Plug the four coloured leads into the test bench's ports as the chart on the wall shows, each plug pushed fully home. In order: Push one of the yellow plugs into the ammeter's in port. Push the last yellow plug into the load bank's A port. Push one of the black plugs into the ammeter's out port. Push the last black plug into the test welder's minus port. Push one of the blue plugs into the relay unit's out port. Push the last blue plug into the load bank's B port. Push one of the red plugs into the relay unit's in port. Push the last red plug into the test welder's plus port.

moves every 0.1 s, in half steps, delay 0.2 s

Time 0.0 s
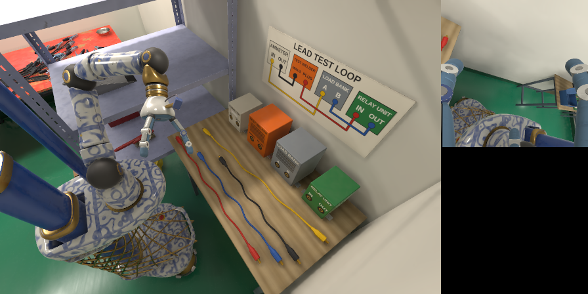C553 R455612331505558419407473475142t500418647i571541647m429541647e376599400

hold
B500496501
B500487504
B501474508
B502462511
B502454513
B502449515
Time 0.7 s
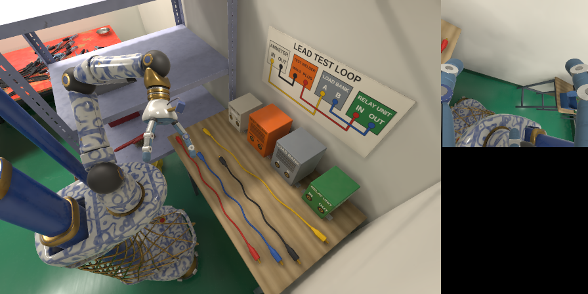C553 R460612324507558419407473473142t500418647i571541647m429541647e380599391

B502448515
B502450515
B502456513
B502466510
B501477506
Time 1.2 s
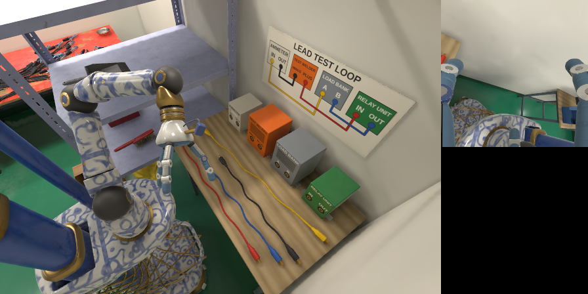C553 R474612304511558419409473468142t500418647i571541647m429541647e390599368

hold
hold
hold
hold
hold
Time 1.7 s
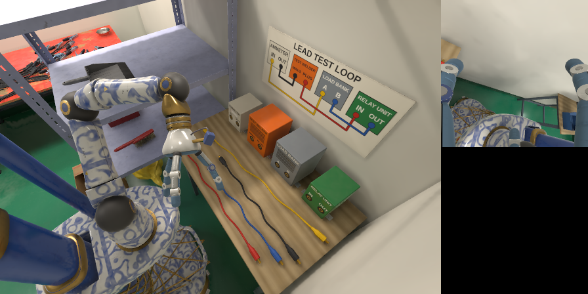C553 R477612301512558419409473467142t500418647i571541647m429541647e393599363

hold
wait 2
Rt500504500i497498500m503498500
Rt500507501i491495502m509495502
Rt500513503i476486506m524486506
Rt500515503i476486505m524486505
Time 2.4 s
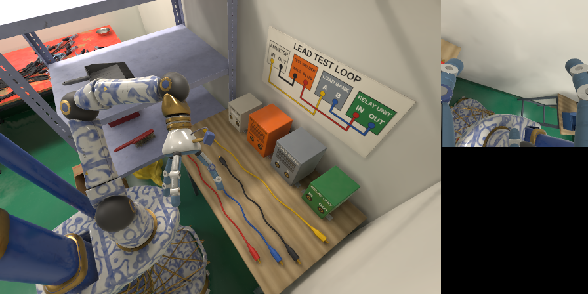C553 R477612301512558419409473467142t500420647i569540647m431540647e393599363

Rt500514502i476486503m524486503
Rt500511501i476486500m524486500
Rt500509500i478487498m522487498
Rt500509499i480488498m520489498
Rt500511498i482490497m518490497
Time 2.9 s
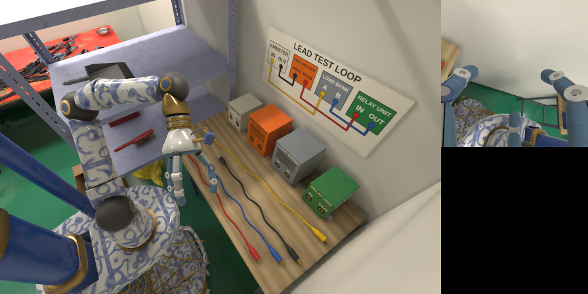C553 R477612301512558419409473467080t500440650i536521652m464521652e393599363

Rt500511497i483490496m517490496
Ri487492496m514492496
hold
Ri496498499
R504502501500496502500
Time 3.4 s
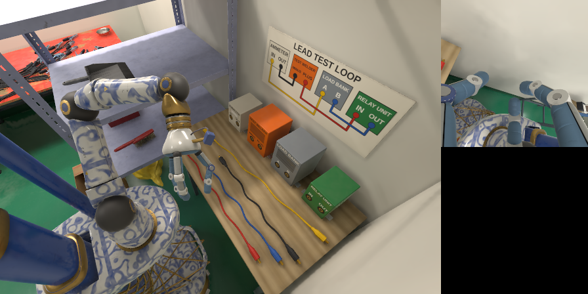C553 R477612301512558419409473467032t500454647i511506647m489506647e393599363

R512506505505488503500
R524514513507476504500
R534522523512464507500
R545530534514452509500
R554538551517440510500
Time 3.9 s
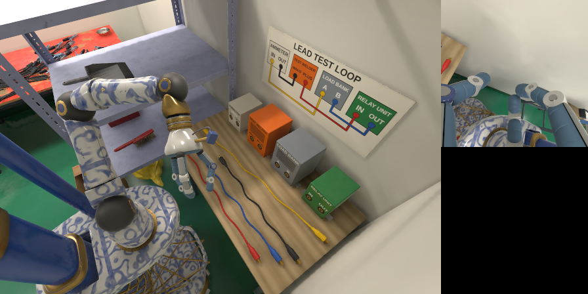C553 R481614303521561424416472454027t500455647i509505647m492505646e390595358

R559548572519428512500
R558556595521420511500
R551562617523414511500
R534568640523410511500
R512576658525410508500
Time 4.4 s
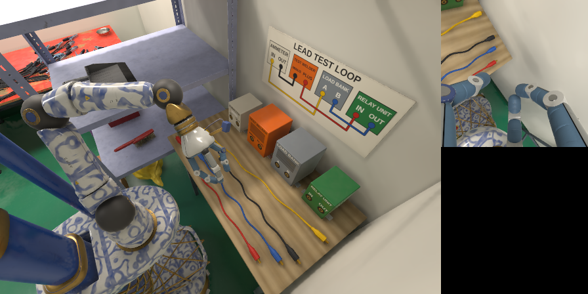C553 R497627323552575459463477410027t500455647i509505647m492505646e385583337

R487580668525410508500
R461582670524412506500
R437582666522416505500
R416582654519424504500
R400582638519430504500
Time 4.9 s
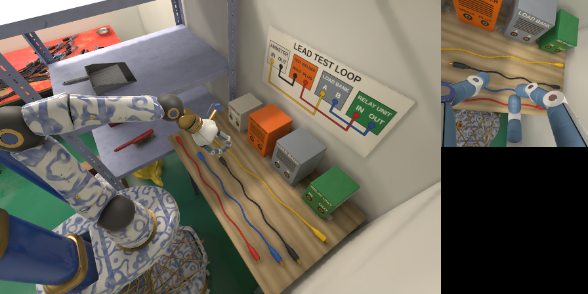C553 R495649369553582522543496410027t500455647i509505647m492505646e396573315

R391580617515436503500
R387576595510444500500
R387574577508452498500
R392570557505458497500
R403562542501466498500
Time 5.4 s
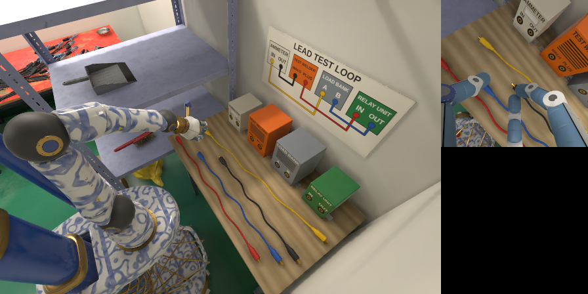C553 R467670401529578556586504449027t500455647i509505647m492505646e417571312

R416554529499472496500
R432544517499476496500e536510530
R452532506499482496500e530508522
R472520503500490498500e518506514
R484508502e508504506
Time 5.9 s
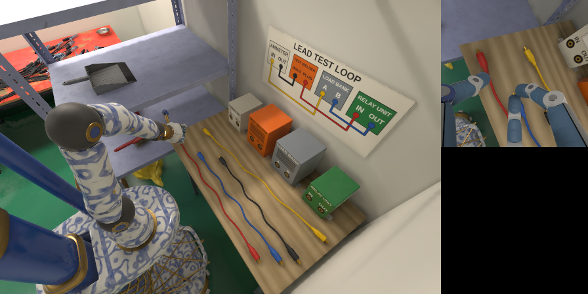C553 R444684410516577562597501474027t500455647i509505647m492505646e427574320

hold
hold
hold
R519506512500494500500
R541512523500486500500
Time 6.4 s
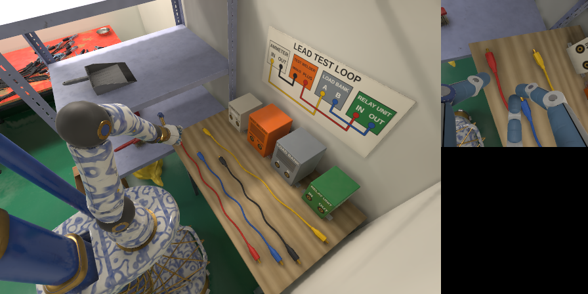C553 R441686410515577563597500477027t500455647i509505647m492505646e428574321

R559516531500474500500
R566516535502466501500
R571516538502464501500
R573516538502462500500
R571518538502462500500
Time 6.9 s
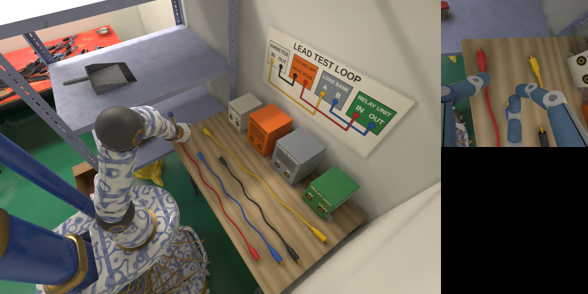C553 R454690417501577564600500498027t500455647i509505647m492505646e454584321

R573520540504464501500
R572522540504464501500
R568524541502464500500
R562530545502464500500
R556538546502464500500
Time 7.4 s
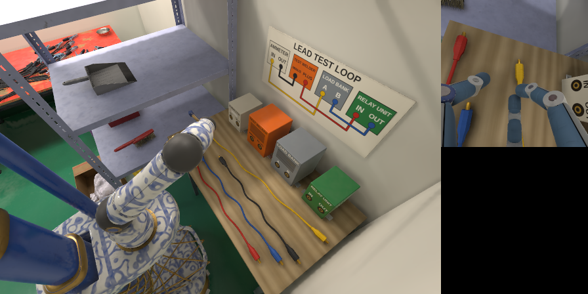C553 R474696428478575562594500533027t500455647i509505647m492505646e480608321

R540548546502464500500
R519554545500468500500
R502548534500480500500
R493534520502492500500
R492516510
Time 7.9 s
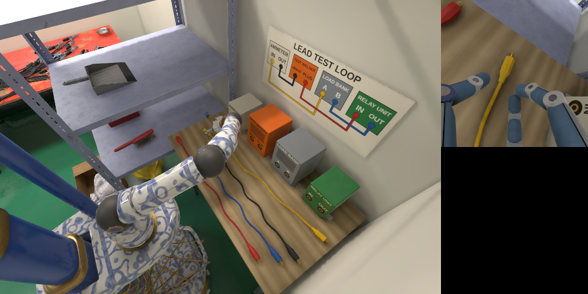C553 R483708440458575551578501562027t500455647i509505647m492505646e487633335

hold
R500500500
hold
R498502500t500503500i497498500m502499500
R492514510t500505500i495497500m504498500
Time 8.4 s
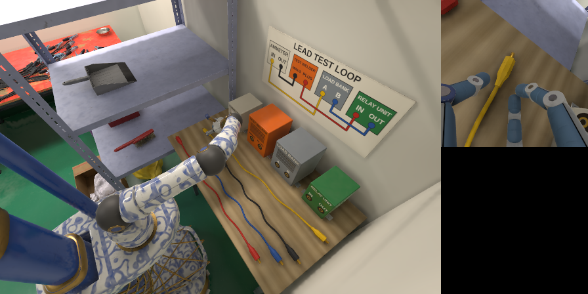C553 R482711442458575551577500564027t500455647i509505647m492505646e487635337

R484526518500498500500
R479534522t500505500m504498500
R478534520t500505500
R480530517t500506500
R483526514t500506500m503499499
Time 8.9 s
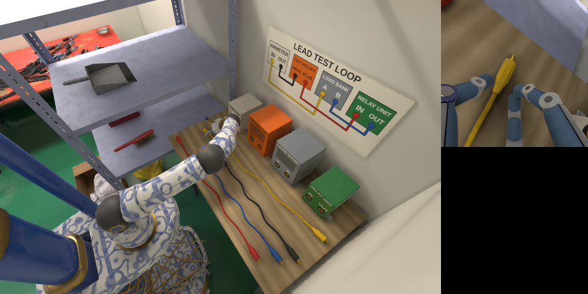C553 R479718445457575551576500565020t500460647i507503648m493503648e486639342

R488518509t500506500
R493510504t500506500
Rt500502500i495498498m504498498
Rt500514495i479489486m520489486
R498498500t500528487i465481468m533481469
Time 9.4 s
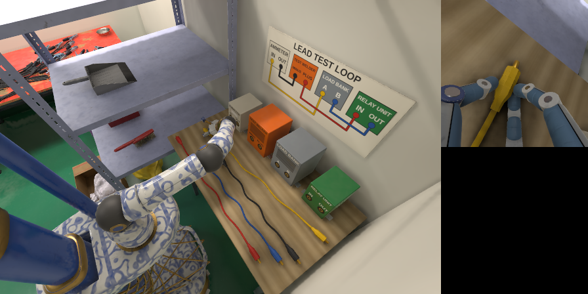C553 R475723448457575551577500564015t500468647i507503648m494503648e485642344

R498494500t500536480i458477453m541477454
R500482500m540478454
R504470501t500535481
R509464502
R512462505e499488496
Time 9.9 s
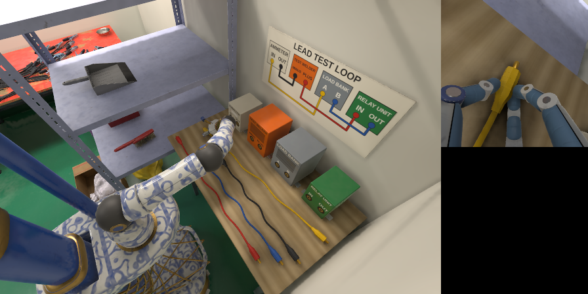C553 R475720448457575551576500564010t500471645i505502647m495502647e485640344

R511470503m540477455
R511478503
hold
R500496500
hold
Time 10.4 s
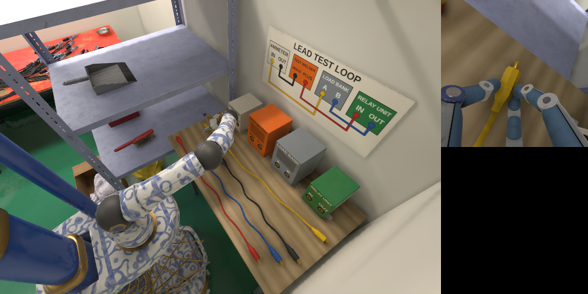C553 R478712449457575551577500564010t500471645i505502647m495502647e485637343

hold
R501492498498516500500
R503486495498530500500
R502486493500534500500
R503490497500536500500
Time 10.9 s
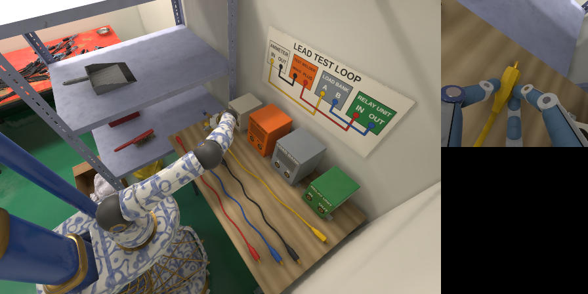C553 R479711449463575555583500555010t500471645i505502647m495502647e485632341

R506492499500536500500
R506492499500536500500
R508494498500536498500
R508496500500536498500
R507498502500536500500
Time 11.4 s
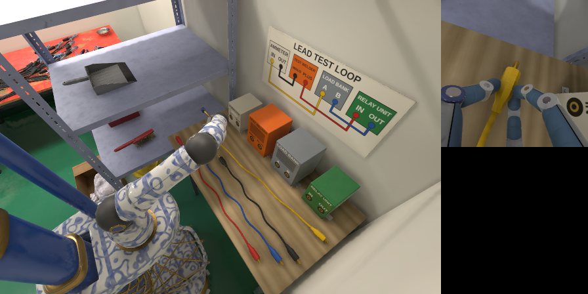C553 R481709449484575565597500524010t500471645i505502647m495502647e480619340

R507498502500536500500
R507500502498536500500
R507500504498536500500
R507502504500536498500
R507502504500536498500
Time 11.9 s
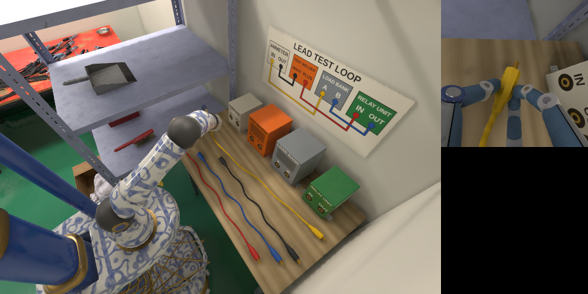C553 R484709449506575566599501490010t500471645i505502647m495502647e467609348

R507502504498536499500
R509504504498536499500
R508504506498536499500
R508504506498538499500
R508504506500538498500
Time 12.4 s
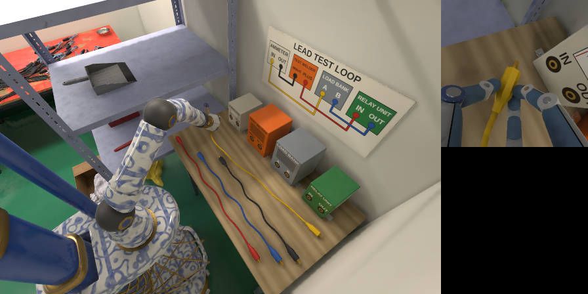C553 R487710450528575560591500458010t500471645i505502647m495502647e448604361

R505504505500536498500
R507506504498538499500
R508504506498538499500
R506502509500536498500
R508502508500536498500
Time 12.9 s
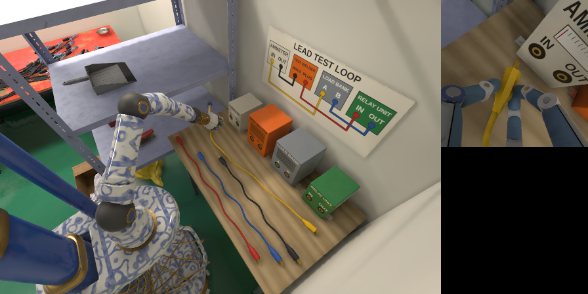C553 R490711452547575547570501429010t500471645i505502647m496502647e421611375

R511506510500528498500
R511508512500520498500
R508506506498510499500
R501502504
R500500500
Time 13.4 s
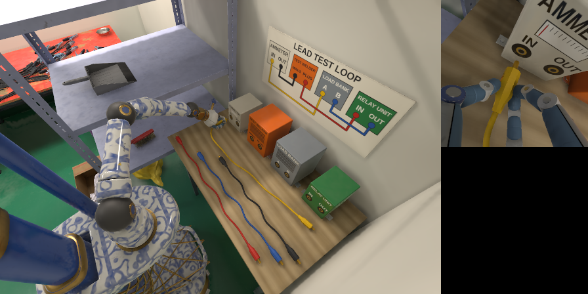C553 R493712454556575536553500415010t500471645i505502647m496502647e405627383

hold
R500500500
R506498507500502500500
R513494511500504500500
R517496512
R519498512
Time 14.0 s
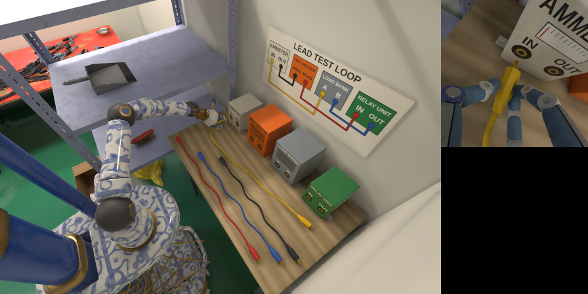C553 R494711455557575535552500415010t500471645i505502647m496502647e405630384

R519500512
R517500510
R517498512502500500500
R522500513
R524500513
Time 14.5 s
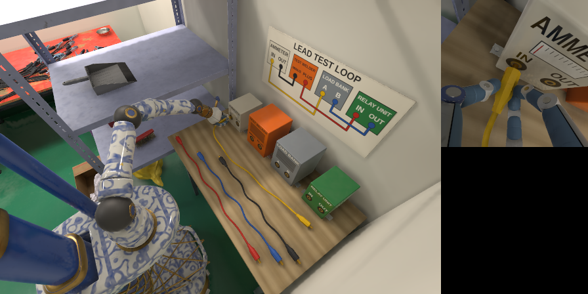C553 R499711458557575534552500415010t500471645i505502647m495502647e410633385

R524500515m541477454
R519498512
R517500510
R507500502
R497500497
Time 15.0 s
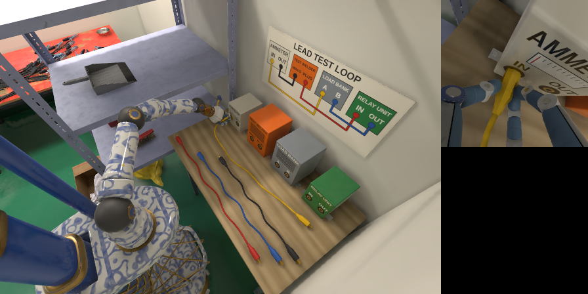C553 R500711459556575535553500415010t500472644i503503647m494503647e412634385

R497500497
hold
hold
Rt500495499i487492489m514492489
R500500498t500476500i505502500m497502500
Rt500475499m497503499
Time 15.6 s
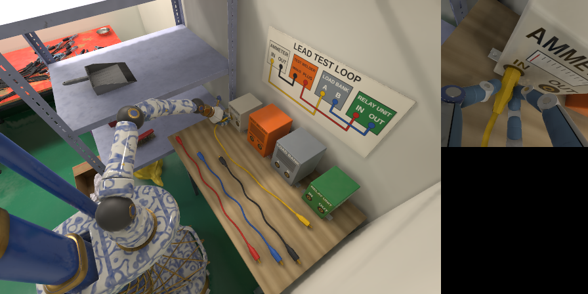C553 R500711459557574535552500415010t500472645i504503647m495503647e411633385

Rt500474499
Rt500496501i501502500
Rt500508502m498501500
Rt500514502
Rm500499501
